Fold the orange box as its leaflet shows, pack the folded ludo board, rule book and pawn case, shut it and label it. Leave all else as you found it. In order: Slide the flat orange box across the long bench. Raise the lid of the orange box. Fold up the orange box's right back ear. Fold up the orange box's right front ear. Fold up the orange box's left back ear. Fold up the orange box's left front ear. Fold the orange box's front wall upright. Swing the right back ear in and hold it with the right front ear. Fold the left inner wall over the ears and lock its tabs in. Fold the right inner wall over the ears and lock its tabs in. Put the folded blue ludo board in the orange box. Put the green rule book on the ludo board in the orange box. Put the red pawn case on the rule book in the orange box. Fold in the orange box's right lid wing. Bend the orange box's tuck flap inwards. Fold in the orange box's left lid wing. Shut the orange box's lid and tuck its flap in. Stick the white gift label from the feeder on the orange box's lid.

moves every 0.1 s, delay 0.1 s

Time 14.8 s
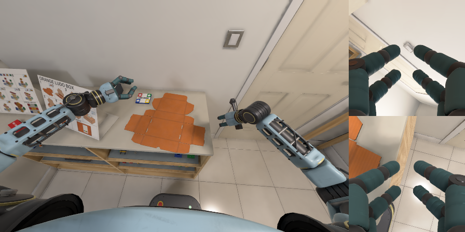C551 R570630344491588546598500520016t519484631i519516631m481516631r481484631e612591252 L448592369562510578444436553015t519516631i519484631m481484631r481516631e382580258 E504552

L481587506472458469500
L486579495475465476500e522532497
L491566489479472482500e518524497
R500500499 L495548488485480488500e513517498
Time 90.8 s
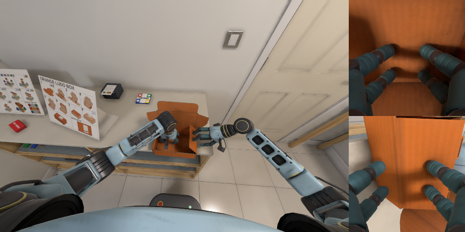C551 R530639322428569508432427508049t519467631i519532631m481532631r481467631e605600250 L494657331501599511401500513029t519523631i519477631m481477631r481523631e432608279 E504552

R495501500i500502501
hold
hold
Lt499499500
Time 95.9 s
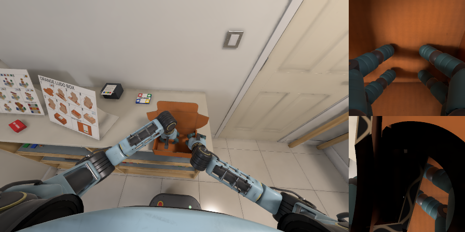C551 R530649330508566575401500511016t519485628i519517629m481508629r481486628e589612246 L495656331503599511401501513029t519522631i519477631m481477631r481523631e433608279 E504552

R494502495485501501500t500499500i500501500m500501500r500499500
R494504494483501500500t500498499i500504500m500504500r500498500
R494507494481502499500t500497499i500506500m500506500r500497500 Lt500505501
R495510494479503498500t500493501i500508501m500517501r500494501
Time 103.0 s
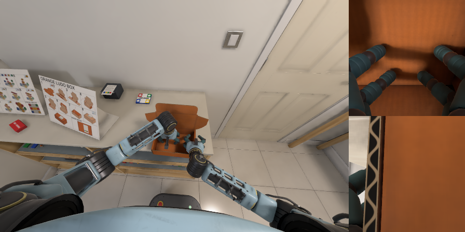C551 R529652329511558581401501513043t519470631i519529631m481528631r481470631e586614242 L494657331501599511401499513030t519531629i519485626m481489625r481511625e433608280 E504552

Ri500501500 Lt500512503i500471507m500469507r500531507
R502506501503501499500 Lt500517504
R502500502497501500500 Lt500519504
R502492501492500501500 Lt500518502i500481502m500490501
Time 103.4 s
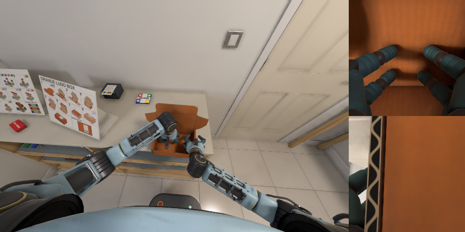C551 R529652329510559580401501513043t519470631i519530631m481530631r481470631e586614243 L494657331501599511401500513040t519531630i519475629m481468631r481532631e433608280 E504552

R501481498489500502500 Lt500514501i500484501
R499472495486499502500 L501500499505500499500t500513500i500487500
R498468493484499502500 L507488498511500498500i500488500
R500465493482499502500 L516481501516500497500
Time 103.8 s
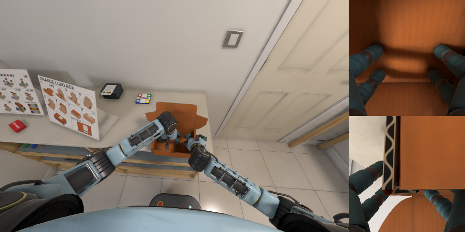C551 R529646327509571570401500513044t519470631i519530631m481530631r481470631e586614245 L495656331501599513401500512069t519546632i519460631m481462631r481538631e432609278 E504552

R507463494481500502500 L523479507519500497500t500495500i500500501
R518465496484500502500 L523486514516500498500t500491500i500506500
R532470501 L517493521t500491500
R534479504 L509498526i500505500
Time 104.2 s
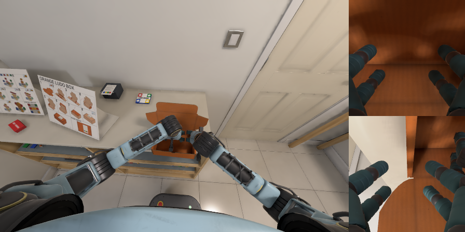C551 R533634325507583555401500512044t519470631i519530631m481530631r481470631e587612250 L502650334504595532401500512067t519541631i519458631m481462631r481538631e435608279 E504552

R523488503 L505499528
R510495501499500499500 L503499529
R502499499 L502500529
L502499529
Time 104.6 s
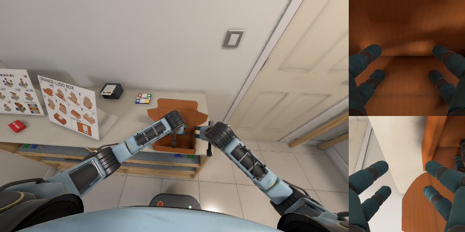C551 R540630326506585553401500512044t519470631i519530631m481530631r481470631e590610250 L504650344504594533401500512060t519538631i519462631m481462631r481538631e439605283 E504552

L502498529
L501490517498500500500
L497476497494500501500
L493462482489500501500
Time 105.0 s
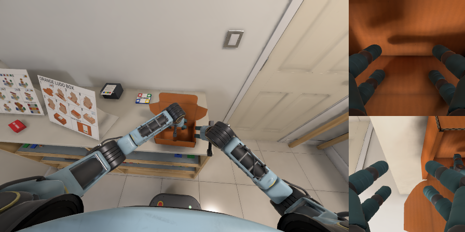C551 R541630326507585552401500512044t519470631i519530631m481530631r481470631e590610250 L505649352504595532401500512060t519538631i519462631m481462631r481538631e442602287 E504552

L490452478484500502500
L490457483485500502500
L494473490489500501500
L497488495
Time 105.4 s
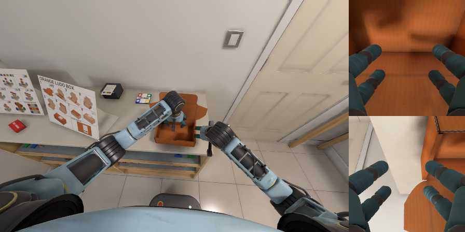C551 R541630326507585552401500512044t519470631i519530631m481530631r481470631e590610250 L502634346503599517401500512060t519538631i519462631m481462631r481538631e443599291 E504552

hold
hold
hold
hold
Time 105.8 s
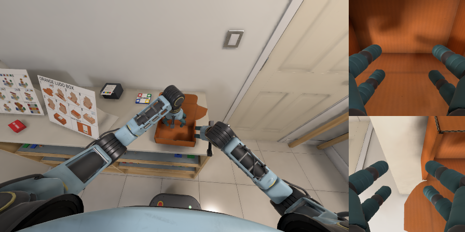C551 R541630326507585552401500512044t519470631i519530631m481530631r481470631e590610250 L502633345502599513401501512060t519538631i519462631m481462631r481538631e443599291 E504552

hold
L499500499
R499500498
L498500499
hold
R500500499 L499500499
hold
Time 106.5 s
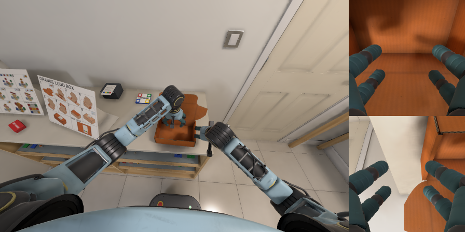C551 R541630326507585552401500512044t519470631i519530631m481530631r481470631e590610250 L501633345502599514401501512060t519538631i519462631m481462631r481538631e443599291 E504552

hold
L482499486499494500500t500512500i500488500m500488500r500512500
L463497473498487499500t500524500i500476500m500476500r500524500
L449496464498482499500t500525500i500478501m500478501r500522501e454515478
L444496461497480499500t500516499i500482499m500482499r500518499e444506480
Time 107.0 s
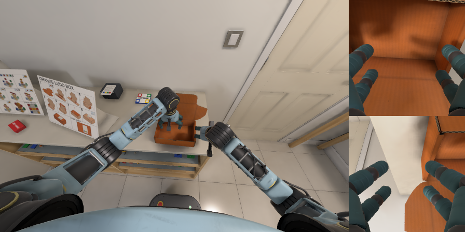C551 R540630325507585552401500512044t519470631i519530631m481530631r481470631e590610249 L494632340502599513400501503092t519555632i519447632m481447632r481553632e438601288 E504552

L444497460497480500500e438496483
L444497460496480500500e434487483
L445497460496480500500r500502500e432478481
L448497462496481499500i500499500e436471480
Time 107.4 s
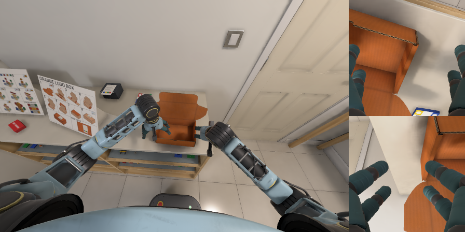C551 R541630326507585552401500512044t519470631i519530631m481530631r481470631e591610249 L473631325500599510403503477112t519566631i519434631m481435631r481566631e412599280 E504552

L463497472497487500500e455476485
L480498484497493500500
L494499494
hold
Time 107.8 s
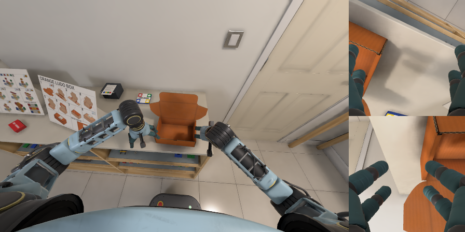C551 R541630326507585552401500512044t519470631i519530631m481530631r481470631e591610250 L464630319500600508406502466112t519566631i519434631m481435631r481566631e401594276 E504552

hold
hold
B500501498
B500503491
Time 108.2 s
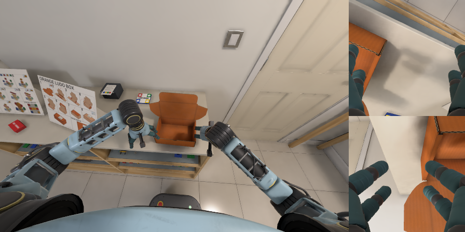C551 R541630326507585552401500512044t519470631i519530631m481530631r481470631e591610250 L464630319499600507406502465112t519566631i519434631m481435631r481566631e401594276 E504552

B499506480
B499509470
B499512460
B500515451
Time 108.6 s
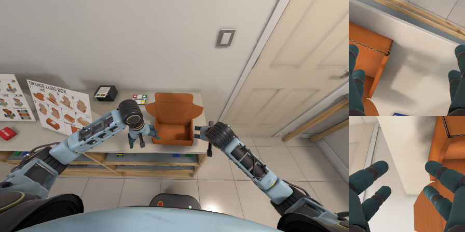C551 R541630326507585552401500512044t519470631i519530631m481530631r481470631e590610250 L464630319499600507406502465112t519566631i519434631m481435631r481566631e400594276 E504552

B500518444
B499520437
B499522431
B499523426
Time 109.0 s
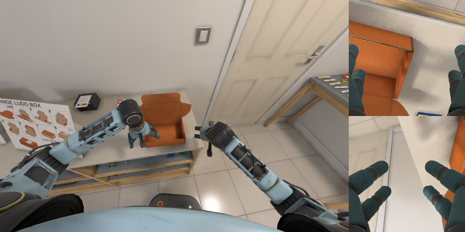C551 R541630326507585552401500512044t519470631i519530631m481530631r481470631e591610250 L464630319499600507406502465112t519566631i519434631m481435631r481566631e401594276 E504552

B500524423
B500524421
B499524421
B499524422
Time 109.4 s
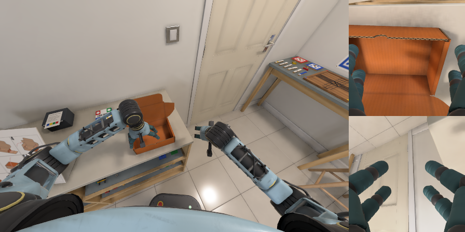C551 R541630326507585552401500512044t519470631i519530631m481530631r481470631e591610249 L464631319499600507406502465112t519566631i519434631m481435631r481566631e401594276 E504552

B500524424
B500523428
B499521433
B499519439
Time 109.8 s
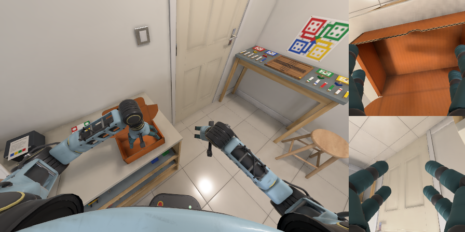C551 R541630326507585552401500512044t519470631i519530631m481530631r481470631e591610250 L464631319499600507406502465112t519566631i519434631m481435631r481566631e401594276 E504552

B499516446
B499514454
B500511463
B500509473
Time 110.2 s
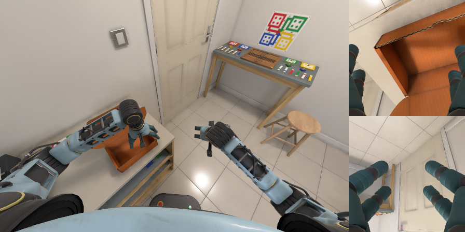C551 R541630326507585552401500512044t519470631i519530631m481530631r481470631e591610251 L464630319499600507406502465112t519566631i519434631m481435631r481566631e401594275 E504552

B500505483
hold
hold
hold
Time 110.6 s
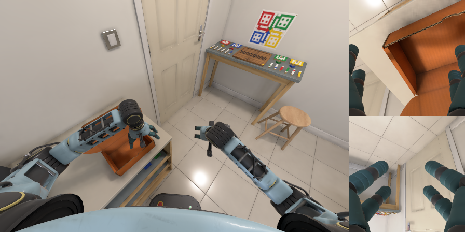C551 R541630326507585552401500512044t519470631i519530631m481530631r481470631e591610250 L464630319499600507406502465112t519566631i519434631m481435631r481566631e401594276 E504552

L487482492500499500500e483481500 B500500499
L472465485500498500500e466462496
L461453480500497500500e458453489
L457450478499496500500
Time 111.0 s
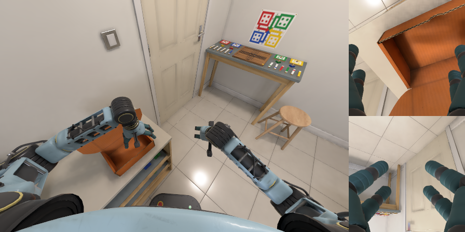C551 R541630326507585552401500512044t519470631i519530631m481530631r481470631e591610249 L456622315499600507407502464112t519566631i519434631m481435631r481566631e392584275 E504552

L456450478498495500500
L455451478498495500500
L453453480498495500500
L452454480499495500500
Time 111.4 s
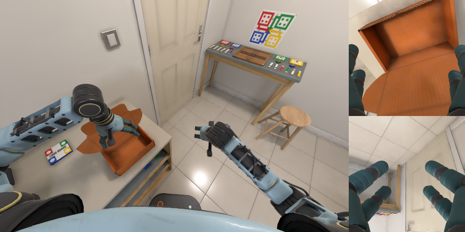C551 R541630326507585552401500512044t519470631i519530631m481530631r481470631e591610250 L441605308499600506409502458112t519566631i519434631m481435631r481566631e379566264 E504552

L450455481499495500500
L449456483499495500500e498402430
L446459486499494500500e511422432
L442464488499493499500e516450438
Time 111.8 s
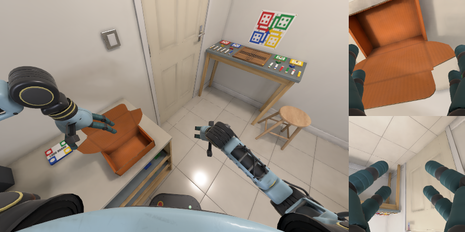C551 R541630326507585552401500512044t519470631i519530631m481530631r481470631e591610250 L423590303499600505412501453112t519566631i519434631m481434631r481566631e376534241 E504552

L438472492499492499500
L435480495499492500500
L433492500498492500500
L433503503498492501500
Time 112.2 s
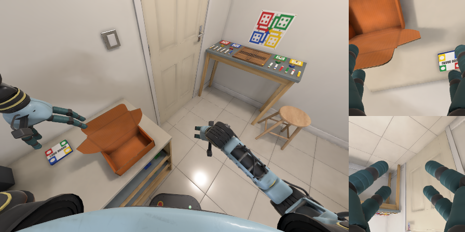C551 R541630326507585552401500512044t519470631i519530631m481530631r481470631e591610250 L401583302500600504416502445112t519566631i519434631m481434631r481566631e380526226 E504552

L435516507499492501500
L438526509499492502500
L443535511499493501500
L447541511499494502500
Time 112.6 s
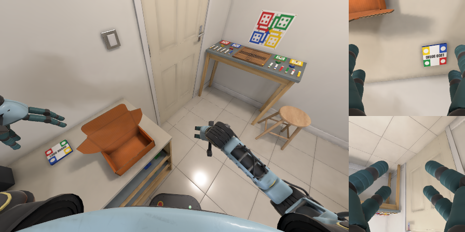C551 R541630326507585552401500512044t519470631i519530631m481530631r481470631e591610250 L380590305501600502422502438112t519566631i519434631m481434631r481566631e379527228 E504552

L452547511499495501500
L455551511499495502500
L459553511499495502500e492518526
L461555510499495502500
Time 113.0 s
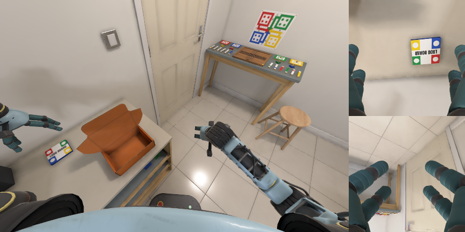C551 R541630326507585552401500512044t519470631i519530631m481530631r481470631e591610250 L363607310501600501426501433112t519566631i519434631m481434631r481566631e376533236 E504552

L463557509500496501500
L465559509500496501500
L467561508500497501500
L468562507500497502500
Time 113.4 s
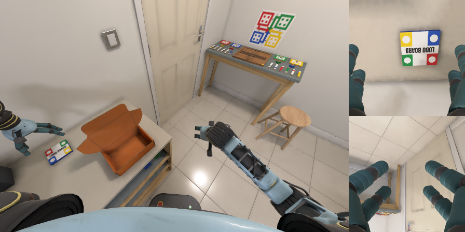C551 R541630326507585552401500512044t519470631i519530631m481530631r481470631e591610250 L350626313501600501429501429112t519566631i519434631m481434631r481566631e374544245 E504552

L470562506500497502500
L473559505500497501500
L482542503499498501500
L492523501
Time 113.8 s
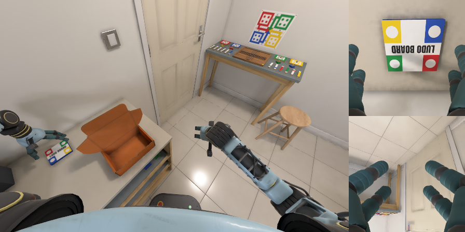C551 R541630326507585552401500512044t519470631i519530631m481530631r481470631e591610250 L340645316501600500432501427112t519566631i519434631m481434631r481566631e376558255 E504552

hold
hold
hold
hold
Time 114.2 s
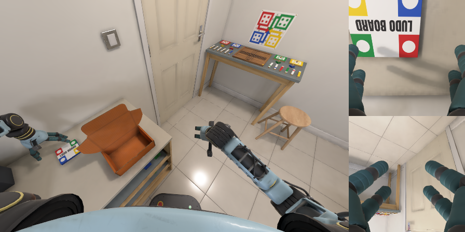C551 R541630326507585552401500512044t519470631i519530631m481530631r481470631e591610250 L340647316500600500432500427112t519566631i519434631m481434631r481566631e376560256 E504552

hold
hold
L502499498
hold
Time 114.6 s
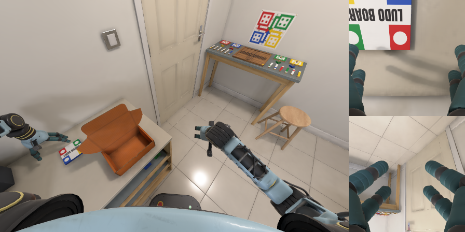C551 R541630326507585552401501512044t519470631i519530631m481530631r481470631e591610250 L340648316500600500432500427112t519566631i519434631m481434631r481566631e376560256 E504552

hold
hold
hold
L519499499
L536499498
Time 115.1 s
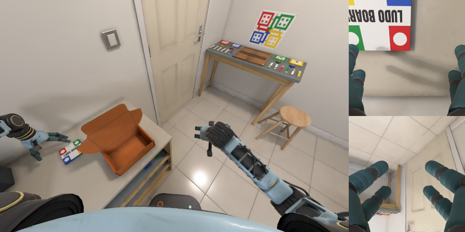C551 R541630326507585552401501512044t519470631i519530631m481530631r481470631e591610250 L340648316500600500432500427112t519566631i519434631m481434631r481566631e376559256 E504552

L550499497
L551498497
L537499497
hold
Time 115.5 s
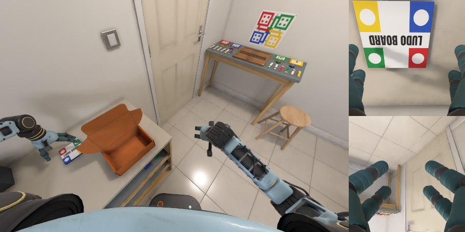C551 R541630326507585552401500512044t519470631i519530631m481530631r481470631e591610250 L355648315499600500432499427112t519566631i519434631m481434631r481566631e374553251 E504552

L507499499
hold
hold
hold
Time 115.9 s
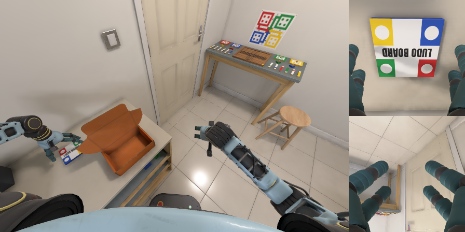C551 R541630326507585552401501512044t519470631i519530631m481530631r481470631e591610250 L358648315500600500432500427112t519566631i519434631m481434631r481566631e374553251 E504552

L501499499
L501501499
L501512499
L501523500
L501527500
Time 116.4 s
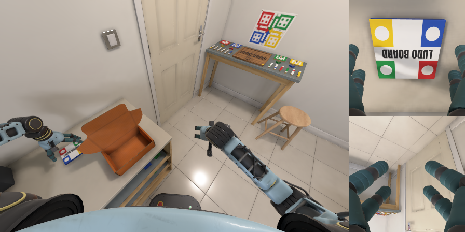C551 R541630326507585552401500512044t519470631i519530631m481530631r481470631e591610250 L358651315500600500432500427112t519566631i519434631m481434631r481566631e375555252 E504552

L500523499
L500514499
hold
L501501499
